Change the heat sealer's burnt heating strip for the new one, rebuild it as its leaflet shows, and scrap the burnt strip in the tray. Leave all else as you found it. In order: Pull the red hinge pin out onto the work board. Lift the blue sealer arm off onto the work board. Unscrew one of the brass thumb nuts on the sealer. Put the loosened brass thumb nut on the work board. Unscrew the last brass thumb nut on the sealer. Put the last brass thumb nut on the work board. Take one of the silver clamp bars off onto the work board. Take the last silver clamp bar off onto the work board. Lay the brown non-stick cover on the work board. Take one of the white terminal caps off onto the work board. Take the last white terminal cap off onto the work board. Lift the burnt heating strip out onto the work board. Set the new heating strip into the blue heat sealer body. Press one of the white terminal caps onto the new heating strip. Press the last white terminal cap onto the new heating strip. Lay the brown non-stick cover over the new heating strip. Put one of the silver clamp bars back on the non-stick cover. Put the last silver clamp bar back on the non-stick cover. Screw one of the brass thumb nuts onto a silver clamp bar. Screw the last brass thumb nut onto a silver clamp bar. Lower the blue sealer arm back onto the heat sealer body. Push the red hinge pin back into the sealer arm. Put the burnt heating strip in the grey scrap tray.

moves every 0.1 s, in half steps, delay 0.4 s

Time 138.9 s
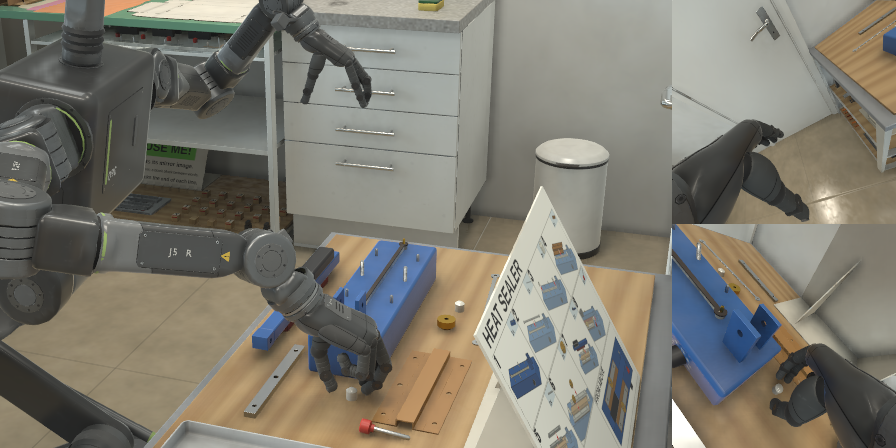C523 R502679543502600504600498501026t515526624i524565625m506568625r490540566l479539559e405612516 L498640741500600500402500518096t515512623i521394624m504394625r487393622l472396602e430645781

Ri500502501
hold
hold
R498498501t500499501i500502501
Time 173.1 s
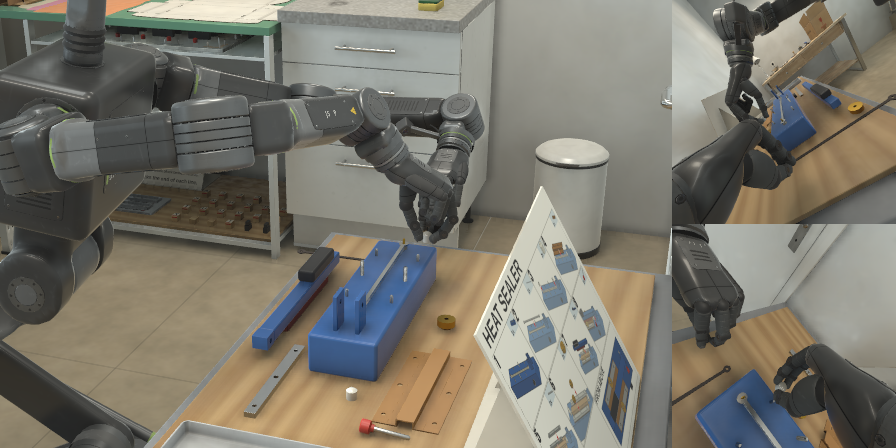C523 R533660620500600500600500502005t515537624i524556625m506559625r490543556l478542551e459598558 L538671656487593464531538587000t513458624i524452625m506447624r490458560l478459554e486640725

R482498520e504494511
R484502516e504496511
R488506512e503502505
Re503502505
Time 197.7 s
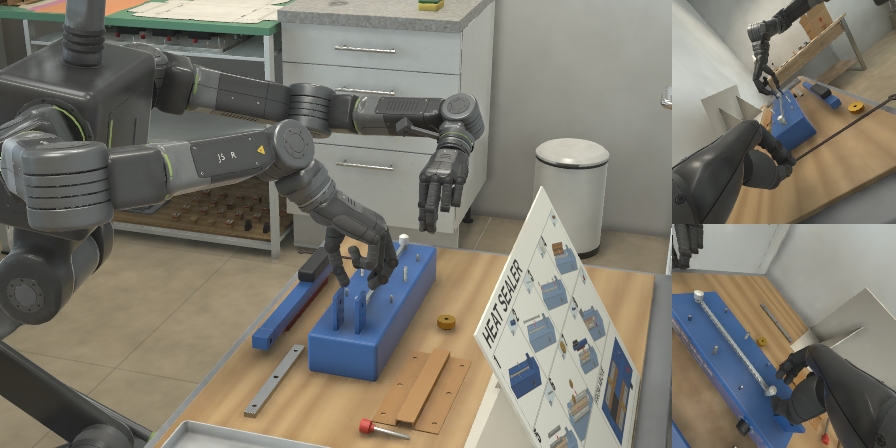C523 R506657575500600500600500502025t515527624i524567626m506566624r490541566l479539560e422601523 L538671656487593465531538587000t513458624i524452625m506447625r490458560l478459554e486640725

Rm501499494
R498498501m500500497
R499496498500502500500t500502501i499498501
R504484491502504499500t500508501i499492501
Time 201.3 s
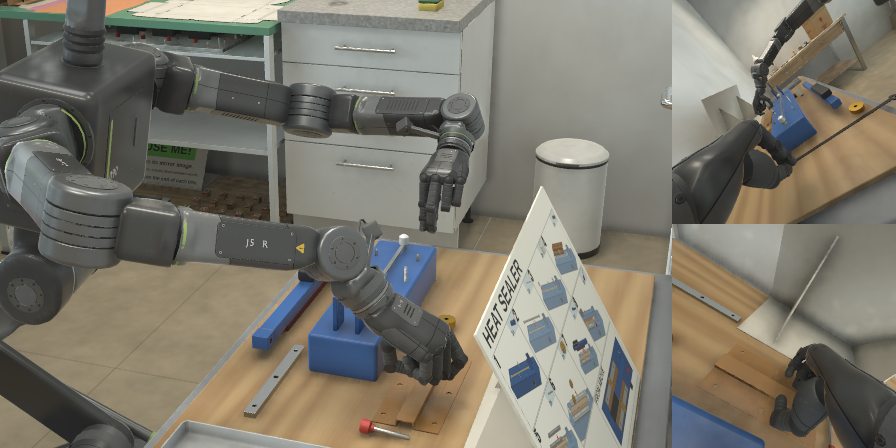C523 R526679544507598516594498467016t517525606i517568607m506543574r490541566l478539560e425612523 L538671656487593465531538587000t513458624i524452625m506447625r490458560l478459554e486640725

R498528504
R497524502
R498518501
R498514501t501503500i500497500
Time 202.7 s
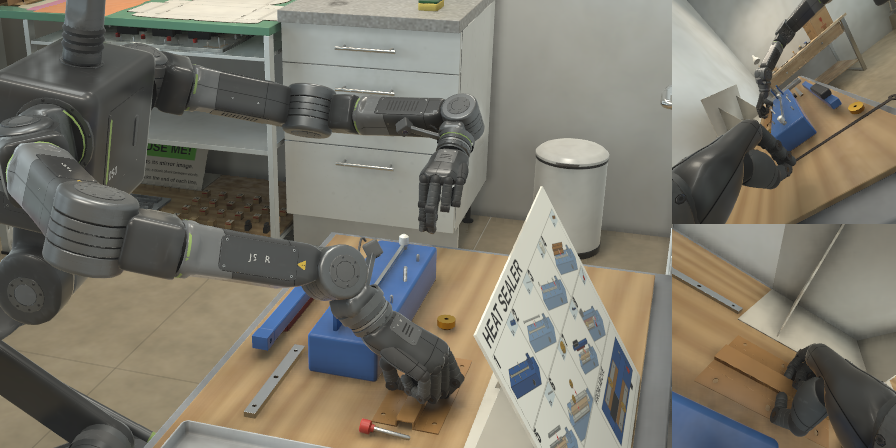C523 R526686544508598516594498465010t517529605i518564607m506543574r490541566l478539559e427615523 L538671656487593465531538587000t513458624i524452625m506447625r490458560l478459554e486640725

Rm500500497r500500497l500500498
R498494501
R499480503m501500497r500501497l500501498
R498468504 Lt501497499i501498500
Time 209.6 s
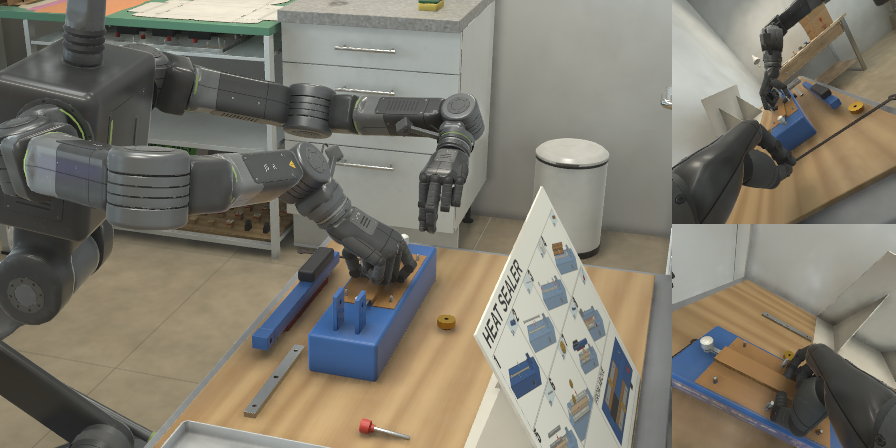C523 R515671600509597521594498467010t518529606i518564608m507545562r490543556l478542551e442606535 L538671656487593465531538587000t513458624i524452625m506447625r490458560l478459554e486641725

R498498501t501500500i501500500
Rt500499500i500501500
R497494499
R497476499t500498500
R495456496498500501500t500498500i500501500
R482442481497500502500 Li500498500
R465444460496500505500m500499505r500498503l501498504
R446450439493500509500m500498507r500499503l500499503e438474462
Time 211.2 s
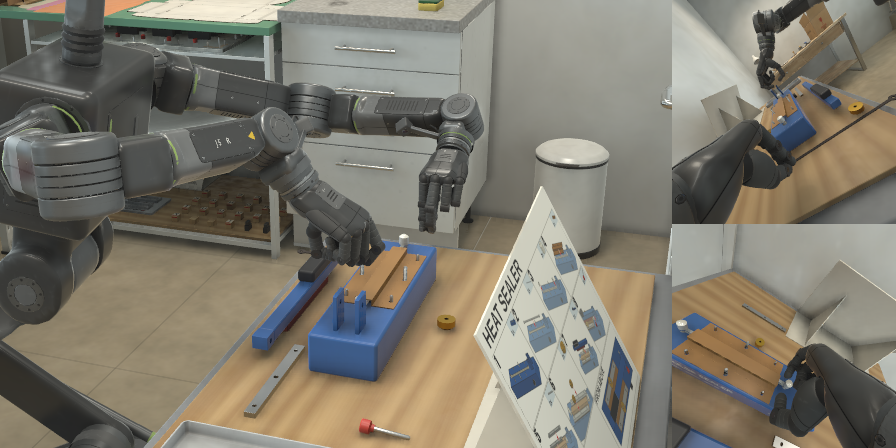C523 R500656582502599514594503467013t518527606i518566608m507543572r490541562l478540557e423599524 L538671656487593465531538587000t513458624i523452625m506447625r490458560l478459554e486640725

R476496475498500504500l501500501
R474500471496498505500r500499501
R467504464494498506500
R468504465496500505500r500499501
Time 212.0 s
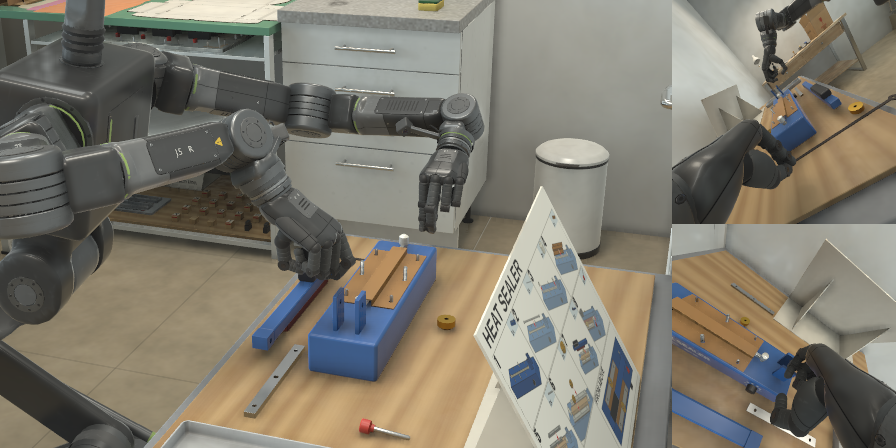C523 R489655569495599509594508467013t517527606i518566607m507543574r490540565l479539559e409602518 L538671656487593465531538587000t513458624i524452625m506447625r490458560l478459554e486640725

R476534475
R483534482498500504500
R485538486
R484546484497500502500
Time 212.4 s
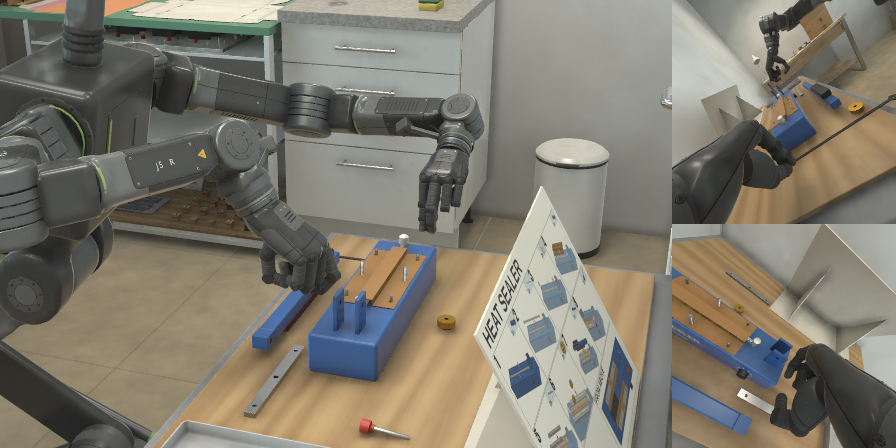C523 R484658563492599507594510467013t517527606i518566607m507543574r490540566l479539559e403606516 L538671656487593465531538587000t513458624i524452625m506447625r490458560l478459554e486640725

R484552484497500502500
R486546488
R491532493
R494532497
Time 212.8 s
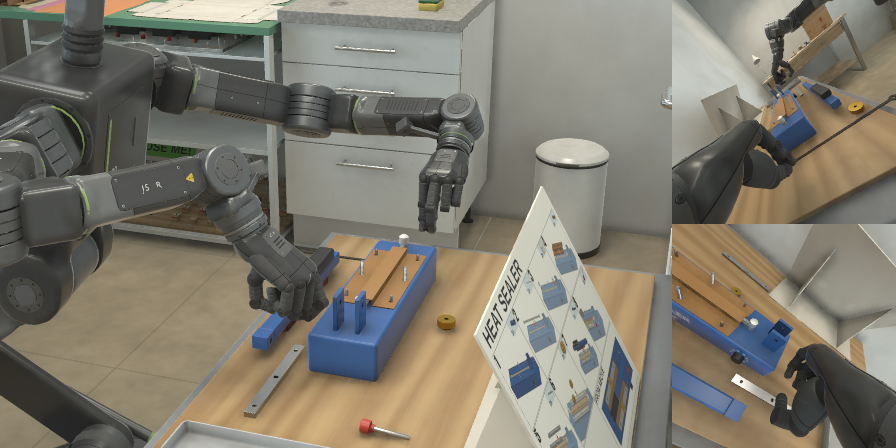C523 R480665558490599506594511467013t517527606i518566607m507543574r490540566l479539559e398609515 L538671656487593465531538587000t513458624i524452625m506447625r490458560l478459554e486640724

R495536499
R496528498
R497512499500500500500
hold
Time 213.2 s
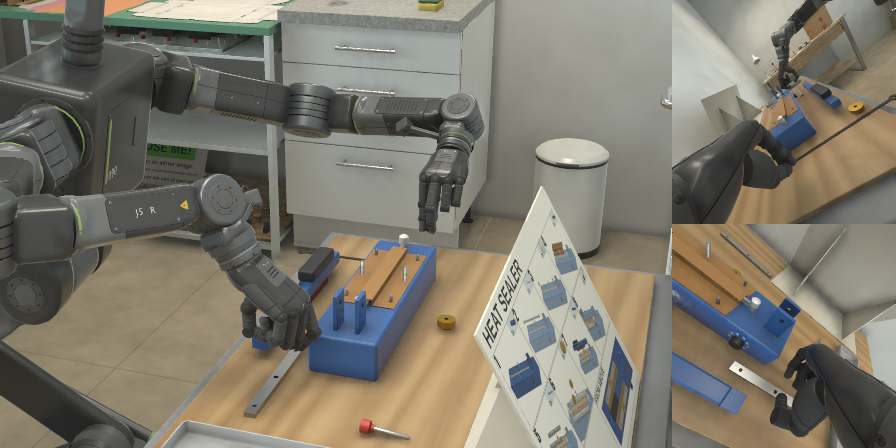C523 R477674555489599504593512466013t517527606i518566607m507543574r490540566l479539559e396612515 L538671656487593465531538587000t513458624i524452625m506447625r490458560l478459554e486640724

hold
R499496503
hold
hold
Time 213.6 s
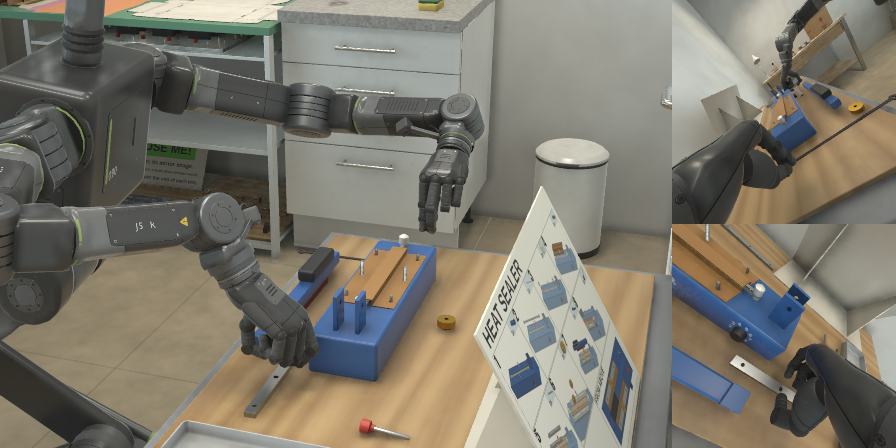C523 R477680555489599504593512467013t517527606i518566607m507543574r490540566l479539559e396614515 L538671656487593465531538587000t513458624i524452625m506447625r490458560l478459554e486640724

hold
R499508503e507494500
R499520503500498500500
R498524501
R498520501
R498514501
R498510501t501503500i500498500
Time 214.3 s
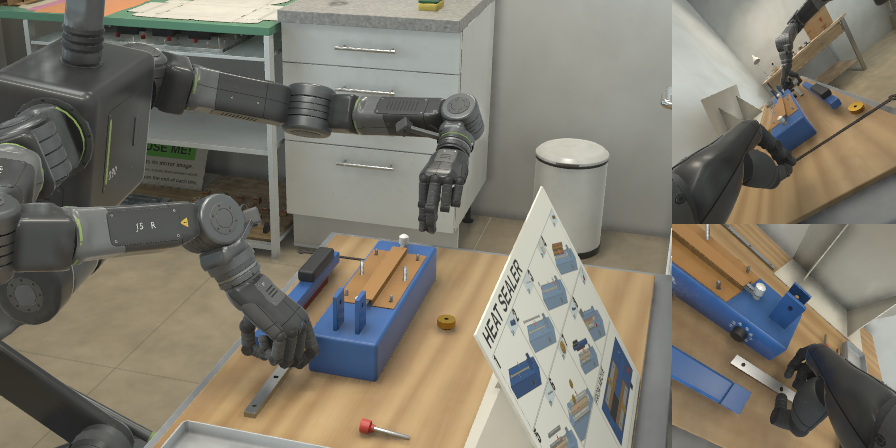C523 R477681555489599504593512467013t517527606i518566607m507543574r490540566l479539559e396614515 L538671656487593465531538587000t513458624i524452625m506447625r490458560l478459554e486640724

R498506501t500505500i500495500
R498504501
Rt500503500i500495500
Ri500495500
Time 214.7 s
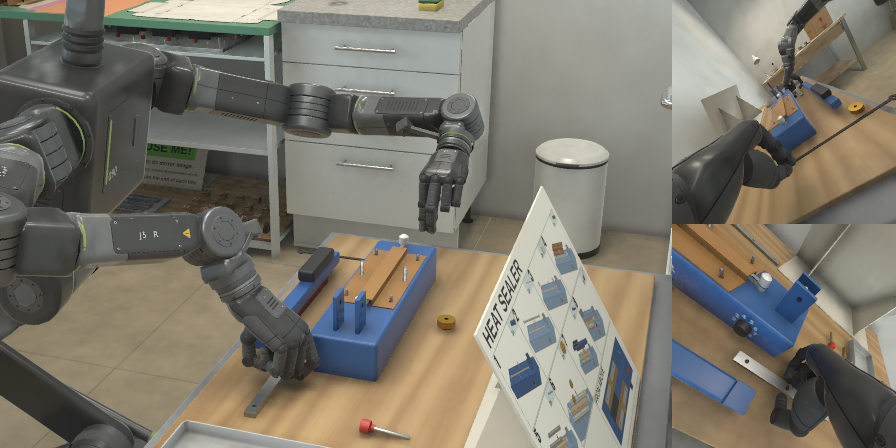C523 R477685555489599504594512467013t517527606i518566607m507543574r490540566l479539559e397614515 L538671656487593465531538587000t513458624i524452625m506447625r490458560l478459554e486640725

Rt500501500i500501500
Rt500498500i500499500
Rt501501498i501497498m500500499r500500499l500500499
Rt501505497i501493497m500500497r500500497l500500497
Rt501507497i502492497
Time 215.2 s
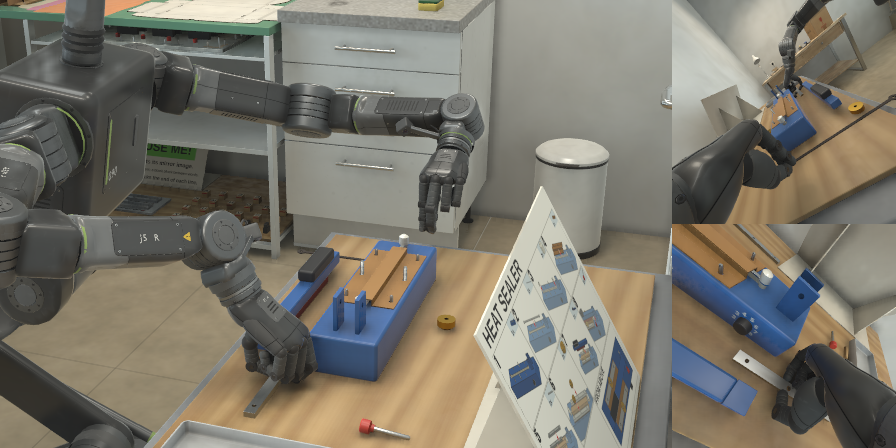C523 R477686555489599504594512467005t517532607i518561608m507543574r490540566l479539559e398614515 L538671656487593465531538587000t513458624i524452625m506447625r490458560l478459554e486640725

Ri501493497m500500497r500500497
Rt500507497i501492496m500500497r500500497l501501498
R499488503m500500497l501501498
R499472503m500500497r500500497l501501498
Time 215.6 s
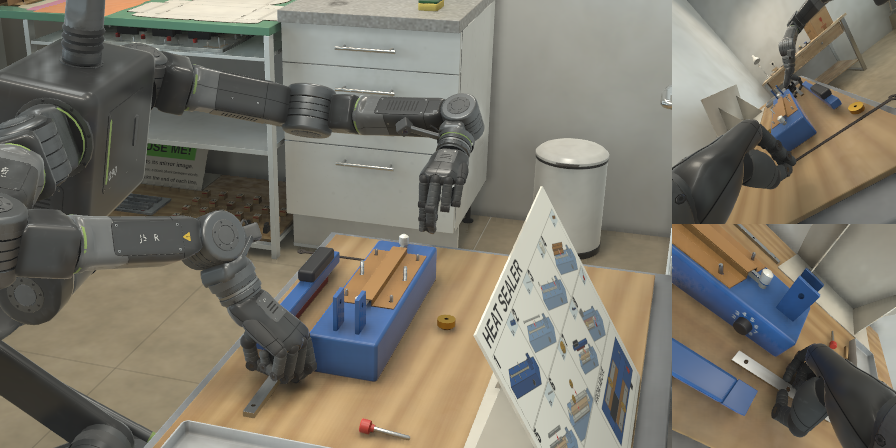C523 R477686555489599504594512467004t518532605i518560607m507543572r490540564l479539558e397614515 L538671656487593465531538587000t513458624i524452625m506447625r490458560l478459554e486640725

R501452502m500500497r500501497l500500498
R502436503
R504436507i502491496m500500497r500501497l500500498
R505450509
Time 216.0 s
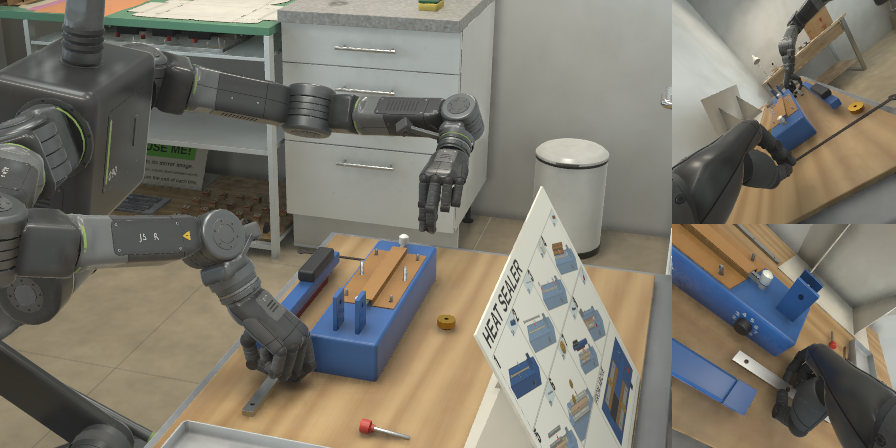C523 R477685555489599504594512467004t518533606i518560608m507543568r490540561l479540555e397614515 L538671656487593465531538587000t513458624i524452625m506447625r490458560l478459554e486640725

R507458512
R515448517m500501499r500501499l500501499e528474504
R519440521
R519446521
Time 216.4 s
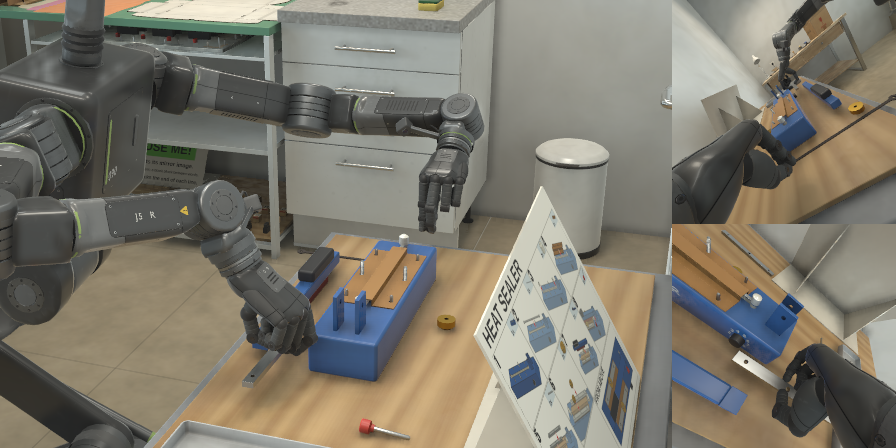C523 R478675555489599504594512467004t518533606i518560608m507543565r490541558l479540553e396613515 L538671656487593465531538587000t513458624i524452625m506447625r490458560l478459554e486640725

R517458520m500501499r499502499
R520458523
R526458529
R529462534 Lt502496499
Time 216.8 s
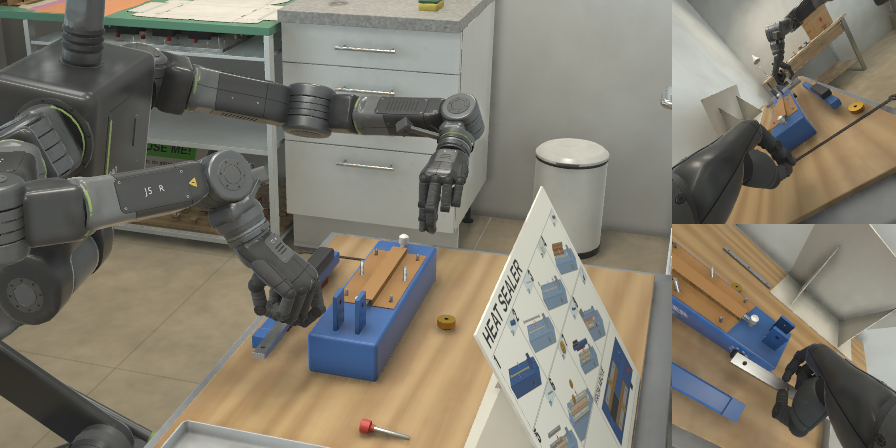C523 R481665558489599504594512467004t518533606i519559609m507544564r490542556l478541552e399609515 L538671656487593465531538587000t513458624i524452625m506447625r490458560l478459554e486640725

R532470535 Li500499500
R530482531
R530490531
R530494536e547480521
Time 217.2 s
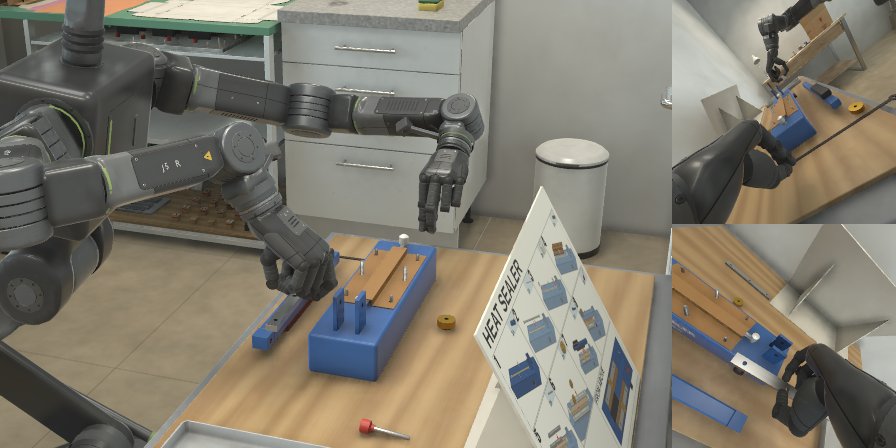C523 R485658563489599504594512467005t518533606i519559609m507545563r490543556l478542551e405604517 L538671656487593465531538587000t513458624i524452625m506447625r490458560l478459554e486640725

R533494536e549478524
R531496533
R539496539 Lt501497499i501498500
R555498558
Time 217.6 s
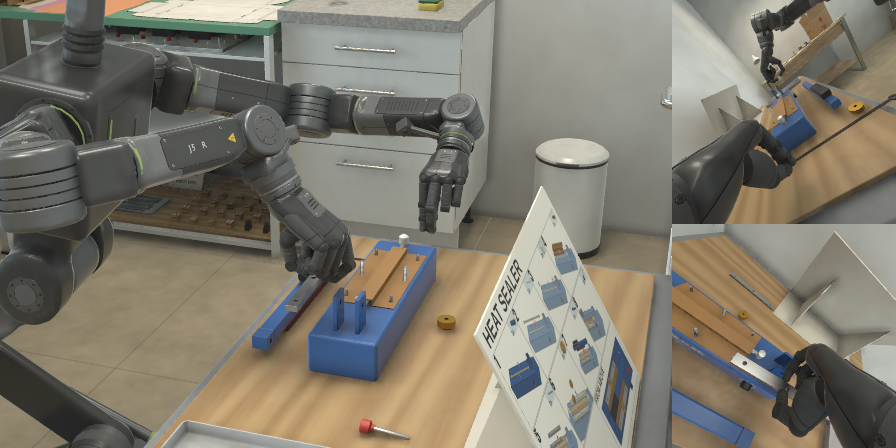C523 R491655569489599504594512467005t518533606i519559609m507545563r490543556l478542551e414600520 L538671656487593465531538587000t513458624i523452625m506447625r490458560l478459554e486640725

R572500576
R583504586e602486575
R587512588e597490582
R583524586e592500585
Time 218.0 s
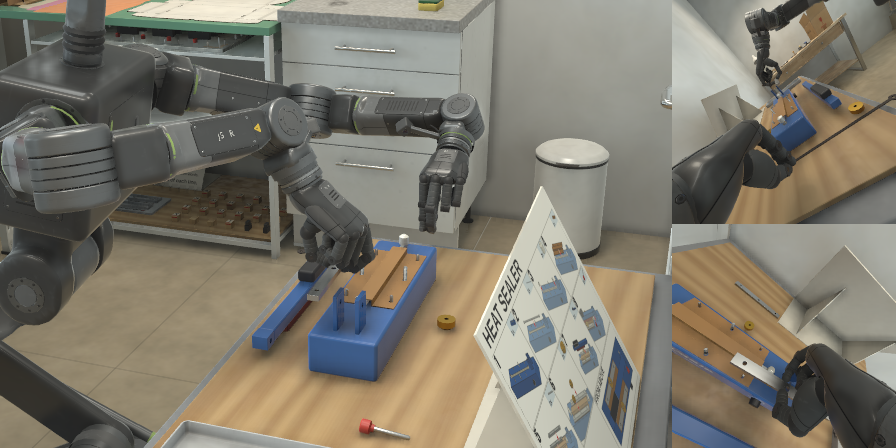C523 R499655576489599504594512467005t518533606i519559609m507545563r490543556l478542551e423597525 L538671656487593465531538587000t513458624i524452625m506447625r490458560l478459554e486641725

R569536571
R551538551
R529530529
R510514513
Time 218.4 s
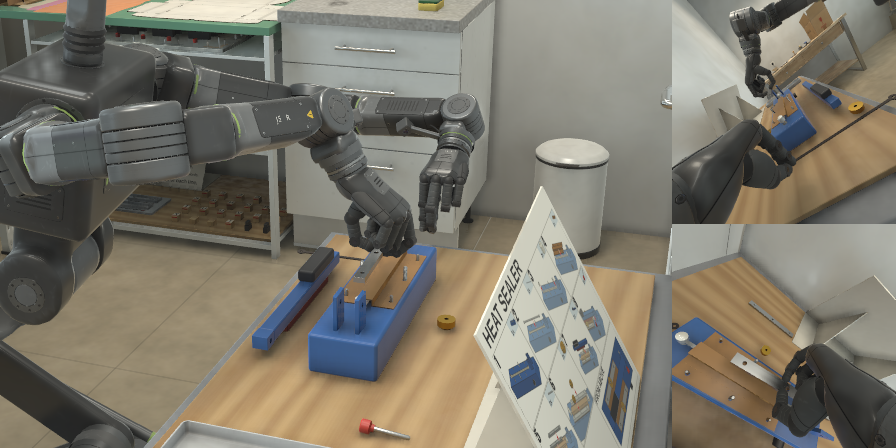C523 R515656592488599504594513467005t518533606i519559609m507545563r490543556l478542551e441594538 L538671656487593465531538587000t513458624i524452625m506447625r490458560l478459554e486640725

R501502502
R497498499
hold
hold
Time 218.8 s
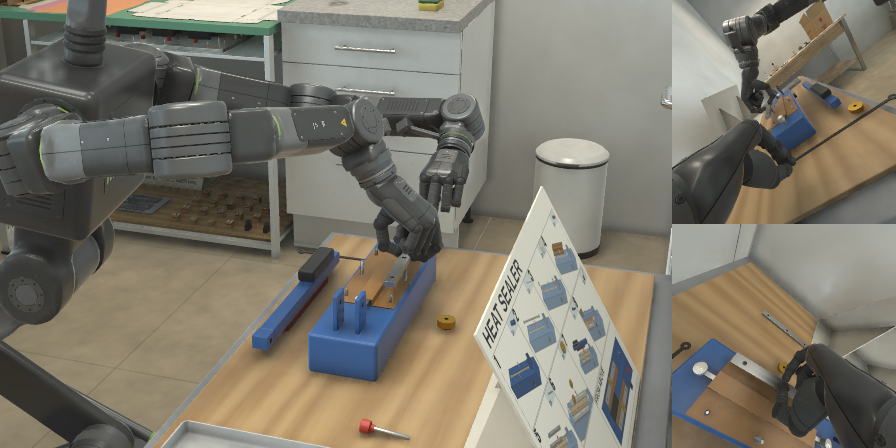C523 R524663601488599504594513467005t518533606i519559609m507545563r490543556l478542551e453597549 L538671656487593464531538587000t513458624i524452625m506447625r490458560l478459554e486640725

R499502498503504498500
R498504497506506499500
R498510497t501506497i501491494
R499512498
R499516498
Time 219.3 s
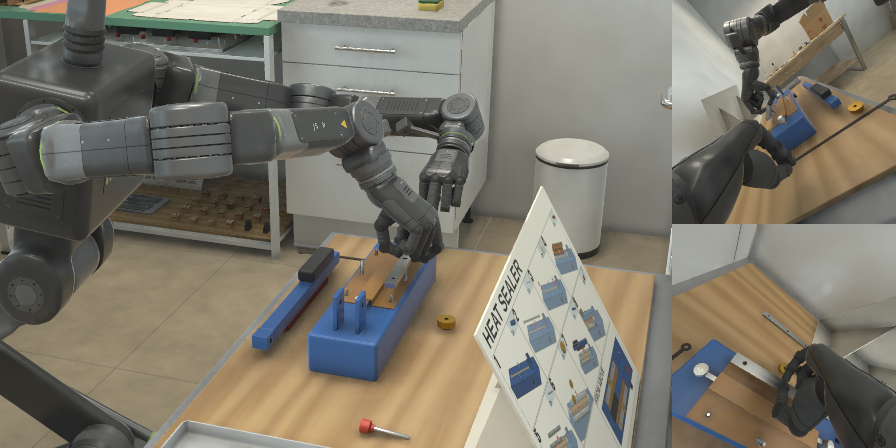C523 R524664601489599504594512467005t518533606i519559609m507545563r490543556l478542551e453598549 L538671656487593464531538587000t513458624i524452625m506447625r490458560l478459554e486640725

R498516501
R496516500
R497516502
hold
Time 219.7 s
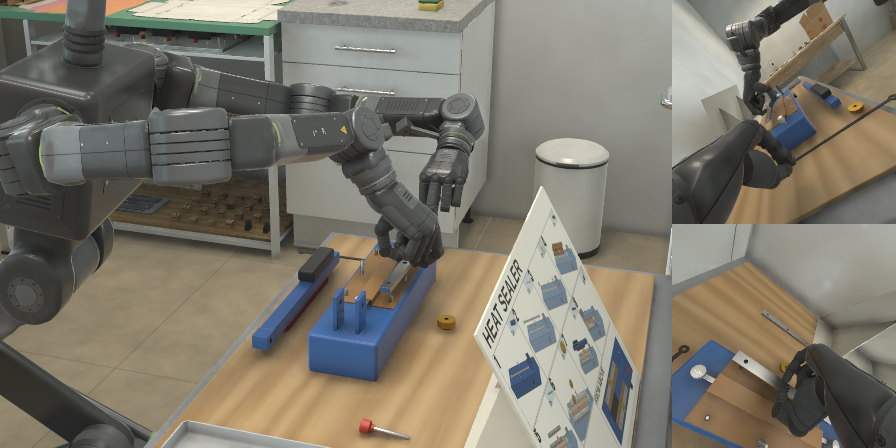C523 R524666601489599507593513465005t519532607i518559608m507545563r490543556l478542551e453599548 L538671656487593464531538587000t513458624i524452625m506447625r490458560l478459554e486640725

R497512499
hold
hold
hold
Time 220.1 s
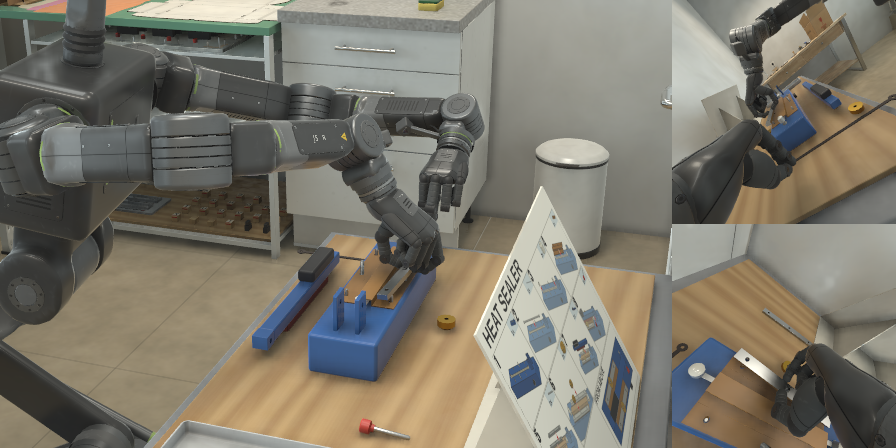C523 R525668601490599507593512465005t519532606i518559607m507545563r490543556l478542551e453601548 L538671656487593464531538587000t513458624i524452625m506447625r490458560l478459554e486640725

R497504499
R497494499
R496486500
R496478500
R497472502e498482504
R496474500
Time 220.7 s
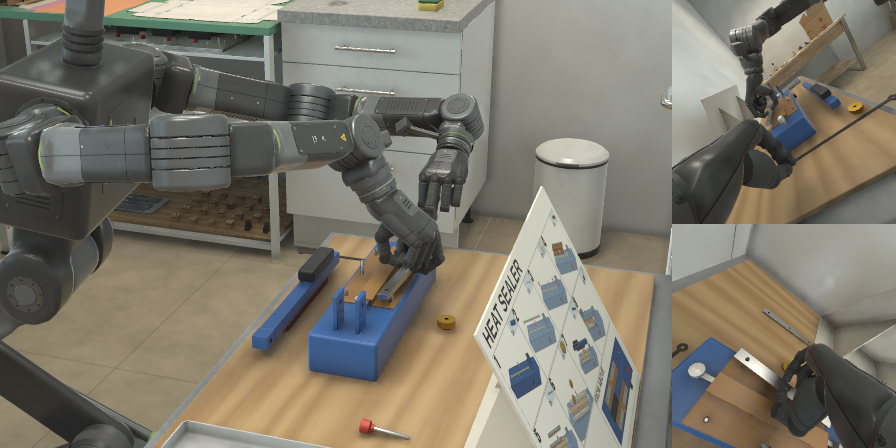C523 R525668601490599507593512465005t519532606i518559607m507545563r490543556l478542551e453601548 L538671656487593464531538587000t513458624i524452625m506447625r490458560l478459554e486640724

R497482499t499507496i502492496
hold
hold
hold
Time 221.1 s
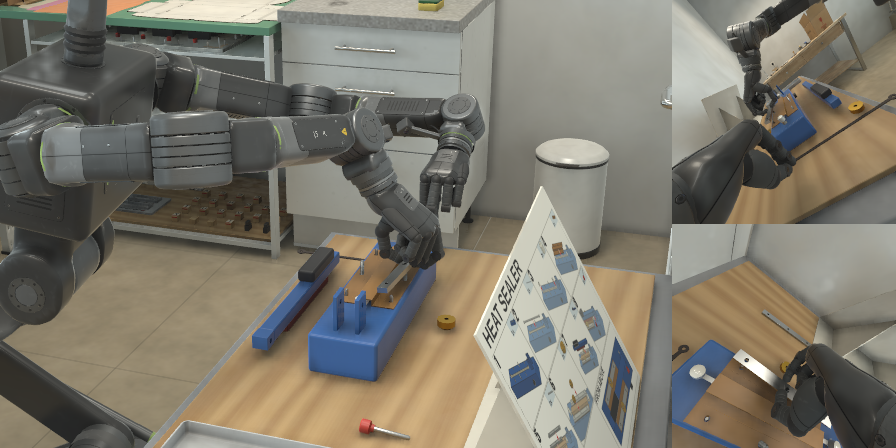C523 R525665601489599507593513465005t519532607i518559607m507545563r490543556l478542551e453599548 L538671656487593465531538587000t513458624i524452625m506447625r490458560l478459554e486640725

R498498501
R498498501500496500500
R498498501500484500500
R499500498498482501500
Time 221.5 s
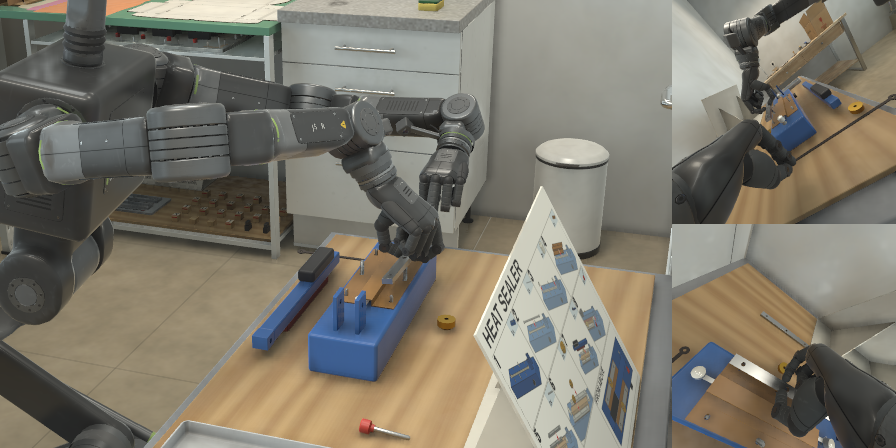C523 R524663601489599507593513465005t518532607i519559607m507545563r490543556l478542551e453598548 L538671656487593464531538587000t513458624i524452625m506447625r490458560l478459554e486641725

hold
R497498499499496498500
hold
hold
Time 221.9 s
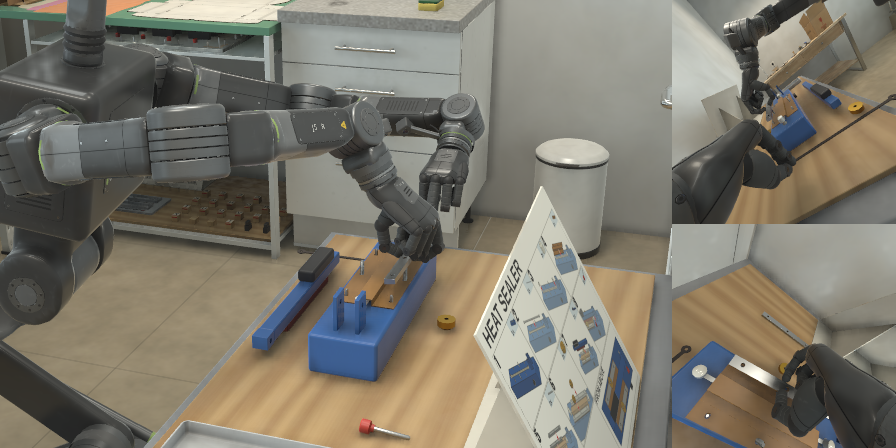C523 R524663601489599507594513469005t518532607i519559607m507545563r490543556l478542551e452598548 L538671656487593464531538587000t513458624i524452625m506447625r490458560l478459554e486640725

hold
R499498498504504500500
R499500498508510498500
R497500499510512497500
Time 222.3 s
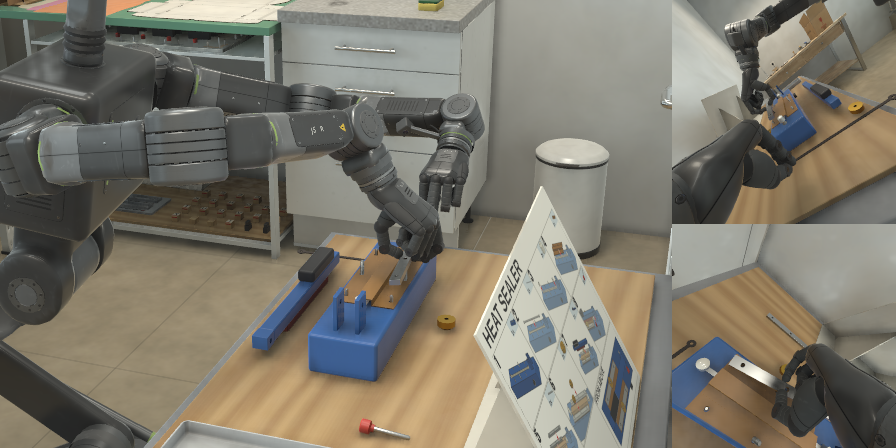C523 R524664601489599505596512474005t518532607i519559607m507545563r490543556l478542551e452598547 L538671656487593464531538587000t513458624i524452625m506447625r490458560l478459554e486641725

R497502499510512497500
R497504499508510498500
R497510499506508499500
R498514501t500508496i500493497
